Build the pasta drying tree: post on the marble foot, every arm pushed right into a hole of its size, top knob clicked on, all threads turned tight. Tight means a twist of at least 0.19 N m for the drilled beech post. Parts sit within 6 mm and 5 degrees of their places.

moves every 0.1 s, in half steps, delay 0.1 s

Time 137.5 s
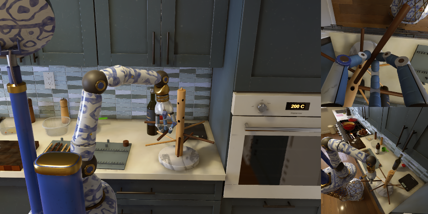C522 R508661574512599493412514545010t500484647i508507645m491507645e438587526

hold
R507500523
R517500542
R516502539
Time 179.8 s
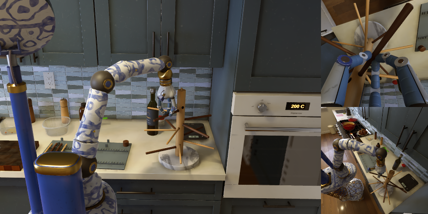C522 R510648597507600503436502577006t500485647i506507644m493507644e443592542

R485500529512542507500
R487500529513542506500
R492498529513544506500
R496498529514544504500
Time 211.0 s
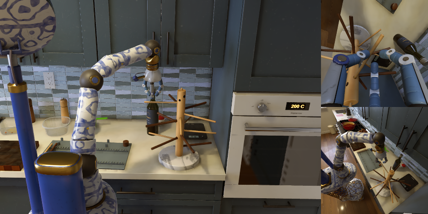C522 R486631611501598520501480598023t500481647i517510647m483510647e425589543

R383532497496470498500
R381532498496466498500
R383534499496464498500
R381538498496462498500
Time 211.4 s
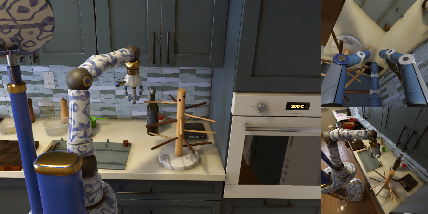C522 R457639610498598519475482595023t500481647i517510647m483510647e425585525

R381540498494460498500
R383542499494458498500
R384546500496456498500
R387548499496456498500
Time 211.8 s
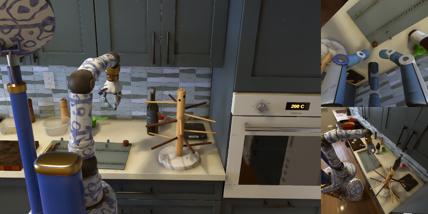C522 R435647610496599515450485585023t500481647i517510647m483510647e427584519

R387550499496456498500
R387554499496456498500
R389556500496456500500
R392558499496456498500
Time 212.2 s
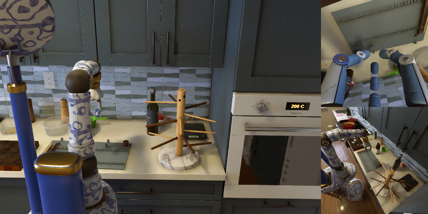C522 R410658609494599510425489565023t500481647i517510647m483510647e421585523

R393562499496458498500
R393564499496458498500
R393564499498460499500e434516532
R393564499498462499500
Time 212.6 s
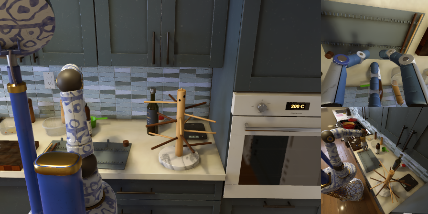C522 R387672608494600505408493538023t500481647i517510647m483510647e409587530

R393562499498466499500
R394564502498470499500
R394564502500472500500
R395566500499476502500
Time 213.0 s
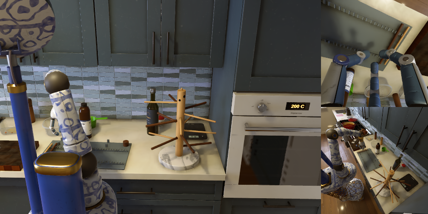C522 R364686608495600501401495515023t500481647i517510647m483510647e394593537

R400568500499484502500
R410568502
R437566503e446538518
R466560503501500503500
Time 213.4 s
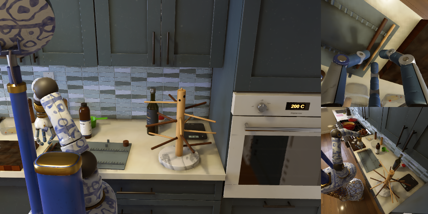C522 R344701607496600499400496505023t500481647i517510647m483510647e380602543

R488536503
R497514503
hold
hold
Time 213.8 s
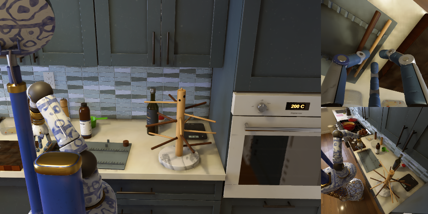C522 R341708608495600500400495505023t500481647i517510647m483510647e378604545

hold
hold
R503520519
R505538535
R504540532
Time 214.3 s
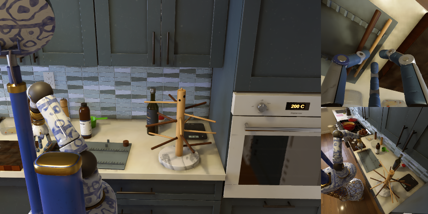C522 R342711610495600500400495505023t500481647i517510647m483510647e376607548

R503530519
R501516507
R501508503t500503500i497498500m503498500
Rt500505500i495497500m505497500
